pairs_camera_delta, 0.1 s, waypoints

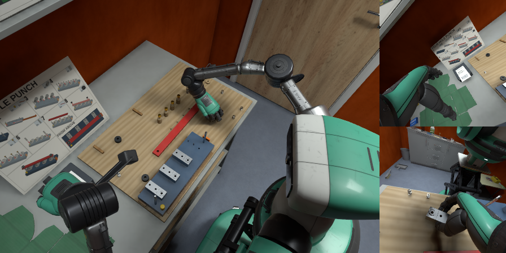R 108 -56 1179, 19 37 91, 60 68 -41, 25, tips 15 26 124, 24 65 125, 6 66 125, -10 40 64, -21 39 58. L -238 160 584, -8 55 83, 83 50 -25, 96, tips 15 12 123, 21 -106 124, 4 -106 125, -13 -107 122, -28 -104 102. Base. Camera 1813, 8 -55 -83

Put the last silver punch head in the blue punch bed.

R: position x=+2 y=-12 z=-18 grip=-15 thumb thumb_x=+2 thumb_y=+22 thumb_z=-6 index index_x=-1 index_y=-12 index_z=-3 middle middle_x=+0 middle_y=-10 middle_z=-4 ring ring_x=+0 ring_y=+0 ring_z=-5 little little_x=+1 little_y=+0 little_z=-4 | L: position x=+0 y=+0 z=-1 rotation rx=-0.1 ry=+0.0 rz=-0.1 | base forward=+1 left=+1 turn_left=+0.1
